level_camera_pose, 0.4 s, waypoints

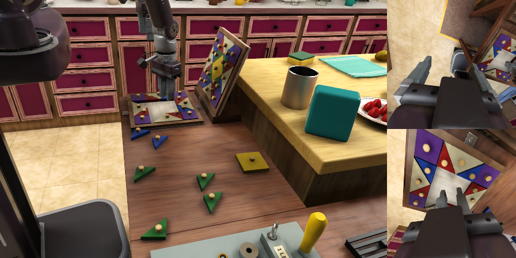R -71 437 864, 1 100 0, 76 -1 -65, 26. L -174 306 1135, 1 100 0, 42 0 -91, 94. Base. Camera 502, 3 55 83, 100 -5 0
R482609466501600500576499435026 L457576534501600500542500409094 B500500500

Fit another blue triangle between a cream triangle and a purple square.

R480611425501600500576499435026
